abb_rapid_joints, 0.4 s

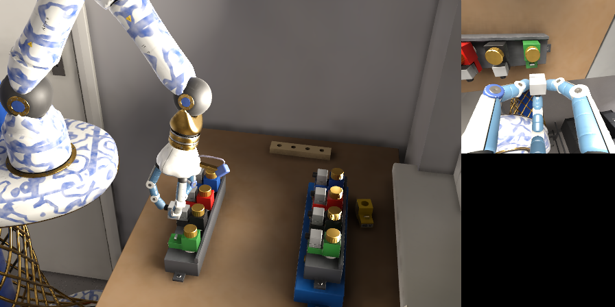R joints 11 23 -20 118 -6 48 113, 351 -211 975, -23 -11 -97, -72 -64 25, 24, tips 0 -22 146, 18 10 146, -16 8 146. Torso joints 586. Base. Camera 359 -1136 1758, 10 81 -58, 99 -13 0
MoveAbsJ [10.8,23.4,-19.8,118.4,-5.8,48.2,113.4], vmax, fine, tool0;
g_MoveTo 24.5;
Set_thumb [0.0,-21.9,146.3];
Set_index [17.8,10.0,145.6];
Set_middle [-16.3,8.4,145.8];
Set_torso [586.5];
Set_base [0.0,0.0,0.0];

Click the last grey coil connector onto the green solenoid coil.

MoveAbsJ [11.7,30.1,-19.0,119.6,-4.0,40.5,113.1], vmax, fine, tool0;
g_MoveTo 9.0;
Set_thumb [1.0,-2.8,137.3];
Set_index [2.7,-5.9,134.6];
Set_middle [-6.5,0.4,140.0];
Set_base [-0.2,0.0,0.0];
